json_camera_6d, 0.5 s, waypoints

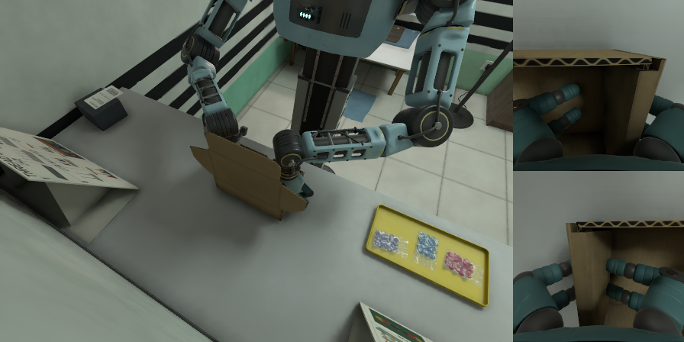R -71 -1 784, 5 49 87, 87 41 -29, 19, tips 18 -20 111, 19 15 105, -19 16 105, -19 -19 111. L 90 81 732, 8 59 80, 86 37 -36, 44, tips 19 30 114, 19 -30 114, -19 -31 115, -19 30 114. Base. Camera 653, -1 -57 -82
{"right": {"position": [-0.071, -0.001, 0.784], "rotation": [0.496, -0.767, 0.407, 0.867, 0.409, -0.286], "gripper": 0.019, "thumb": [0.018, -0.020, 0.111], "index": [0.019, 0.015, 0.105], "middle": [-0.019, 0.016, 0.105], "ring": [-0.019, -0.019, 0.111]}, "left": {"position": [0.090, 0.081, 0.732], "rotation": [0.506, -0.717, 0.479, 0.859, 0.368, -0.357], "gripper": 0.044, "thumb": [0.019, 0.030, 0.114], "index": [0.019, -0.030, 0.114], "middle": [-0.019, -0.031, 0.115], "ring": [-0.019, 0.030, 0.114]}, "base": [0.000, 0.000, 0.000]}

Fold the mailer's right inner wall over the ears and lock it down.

{"right": {"position": [-0.075, -0.001, 0.786], "rotation": [0.498, -0.768, 0.403, 0.865, 0.409, -0.289], "gripper": 0.000, "thumb": [0.019, -0.016, 0.110], "index": [0.019, 0.006, 0.099], "middle": [-0.019, 0.005, 0.099], "ring": [-0.019, -0.008, 0.106]}, "left": {"position": [0.092, 0.086, 0.739], "rotation": [0.502, -0.731, 0.463, 0.858, 0.351, -0.375], "gripper": 0.044, "thumb": [0.019, 0.030, 0.114], "index": [0.019, -0.031, 0.114], "middle": [-0.019, -0.041, 0.119], "ring": [-0.019, 0.030, 0.114]}, "base": [0.000, 0.000, 0.000]}
